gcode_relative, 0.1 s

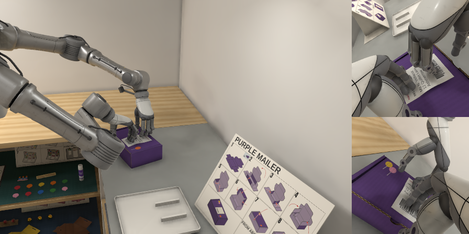R 549 22 88, 6 0 -100, 99 11 6, 43, tips 14 21 134, 25 80 135, 7 80 135, -11 81 131. L 645 67 94, -10 18 -98, -7 98 18, 39, tips 14 -23 134, 25 -79 135, 7 -77 135, -12 -79 132. Base. Camera 130 -1231 817, 43 80 -43, 89 -46 3

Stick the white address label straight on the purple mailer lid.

T1 G91 G1 X0.2 Y0.0 Z-3.6 A0.0 B0.0 C0.0 S43.3
T2 G91 G1 X-0.3 Y-0.4 Z4.9 A0.0 B0.0 C0.0 S47.7
